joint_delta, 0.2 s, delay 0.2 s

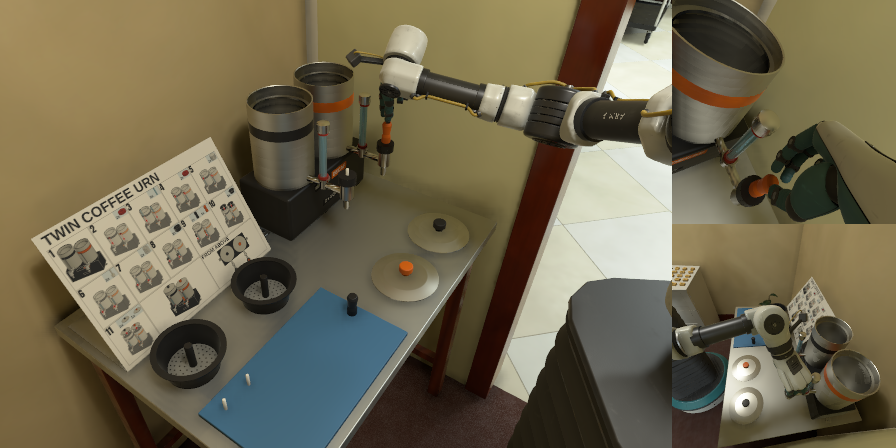R joints 16 61 71 23 -84 70, 369 -738 275, 0 0 -100, 6 -100 0, 9, tips 16 33 124, 24 60 125, 7 56 125, -10 40 66, -21 40 60. Torso joints 450. Base. Camera 419 346 833, 5 -77 -64, -100 -7 1

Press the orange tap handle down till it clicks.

R500500500500500500491t499505500i500492500m500495500r500500500l500500500 B500500500
